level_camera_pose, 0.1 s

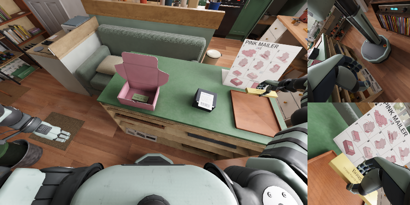R 654 497 397, -1 100 1, 21 0 98, 37, tips 13 13 104, 18 62 106, 4 62 105, -10 62 102. L -468 524 127, -17 98 5, -95 -18 25, 36, tips 13 -15 104, 17 -64 105, 3 -64 105, -11 -64 102. Base. Head 0 57. Camera 1441, 0 84 54, 100 0 0
R663624349499600501521500598037t500500500i500500500m500500500r500500500 L383631282483598505405482525036t500500500i500500500m500500500r500500500 B500500500 E500500

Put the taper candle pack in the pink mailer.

R657617348499600500520500598022t501524495i499487497m500494499r499497499 Lm500499500r499500500
